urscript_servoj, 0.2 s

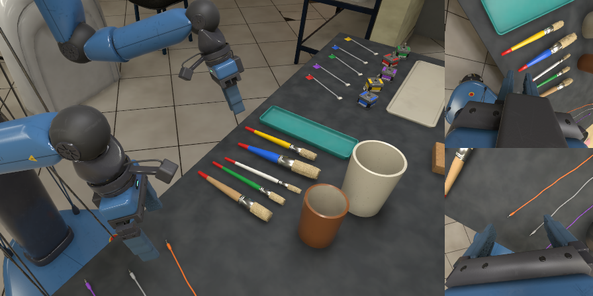R joints -21 13 96 0 -93 166, 541 -35 97, 26 11 -96, 57 -82 7, 94. L joints 21 2 109 9 -89 30, 507 345 101, 40 -1 -91, 70 -65 31, 22. Torso joints 781. Camera 814 -255 606, -36 62 -69, 87 50 0
servoj([-0.3710, 0.2341, 1.6739, 0.0033, -1.6224, 2.8939]) # right
rq_move(0) # right
servoj([0.3730, 0.0418, 1.9012, 0.1576, -1.5567, 0.5228]) # left
rq_move(195) # left
set_torso([0.781])

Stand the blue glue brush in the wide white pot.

servoj([0.3449, -0.0053, 1.8819, 0.1784, -1.4225, 0.1407]) # left
